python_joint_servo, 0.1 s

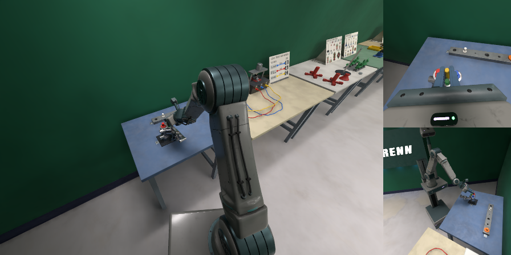R joints -14 32 0 112 117 28 40, 645 243 974, 57 57 -59, 70 -71 0, 11. Torso joints 512. Camera 5 144 1526, 71 -5 -70, -7 -100 0
arm.servo_j([-0.243, 0.558, 0.005, 1.949, 2.048, 0.482, 0.706])
arm.gripper.move(0.011)
torso.move(0.512)

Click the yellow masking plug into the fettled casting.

arm.servo_j([-0.250, 0.579, -0.004, 1.950, 2.082, 0.495, 0.672])
arm.gripper.move(0.000)
